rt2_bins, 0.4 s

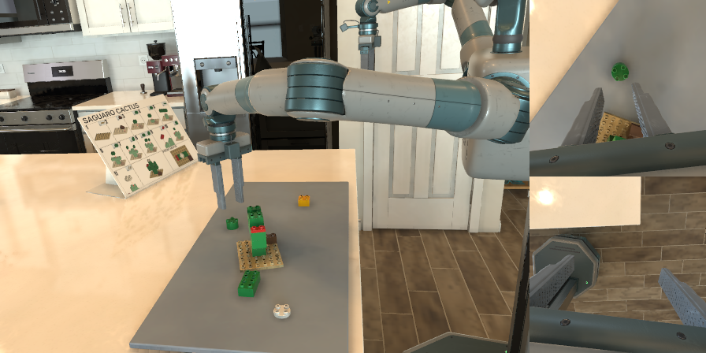R 448 -404 277, 0 0 -100, 0 -100 0, 128. L 679 324 97, -1 0 -100, -51 -86 1, 43. Base. Camera 200 1246 537, 36 -87 -35, -93 -36 -7

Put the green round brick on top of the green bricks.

0 128 128 128 128 128 128 0 133 122 111 129 129 145 169 128 128 128
